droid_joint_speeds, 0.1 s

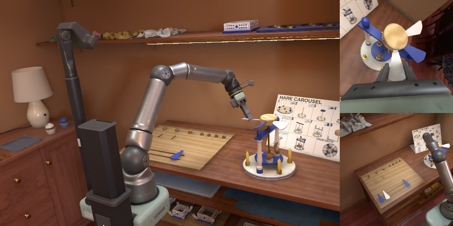R joints -6 37 -38 78 -14 68 38, 559 -301 1048, -18 -54 -82, -81 -39 44, 39. Torso joints 469. Camera -850 -786 1594, 79 53 -32, 52 -85 -10

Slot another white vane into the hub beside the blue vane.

[-0.05, -0.15, 0.01, 0.25, -0.14, -0.24, -0.18, 0.74, 0.000]
